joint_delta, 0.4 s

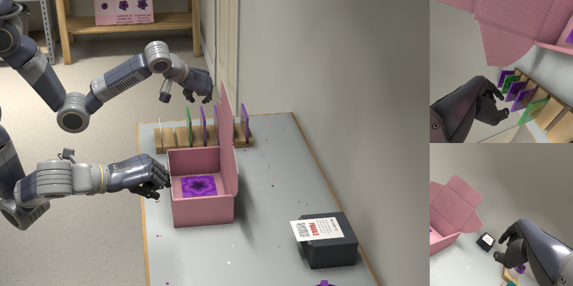R joints -30 16 77 126 49 -87 -49, 456 -280 252, 60 16 -79, 76 20 62, 9, tips 15 29 124, 15 63 125, 6 44 75, -10 40 66, -22 39 60. L joints 4 35 -10 86 -20 -83 -22, 600 277 166, 4 58 -81, -98 17 8, 9, tips 15 -29 124, 15 -64 126, 7 -43 74, -10 -40 66, -21 -39 60. Torso joints 666. Base. Camera 426 -1377 1041, 11 84 -53, 99 -13 0

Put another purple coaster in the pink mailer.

R500500500500501500500501t500499500i500501500m500500500r500500500l500500500 L509499526433465564611501t500500500i500500500m500499500r500500499l499500500 B500500500
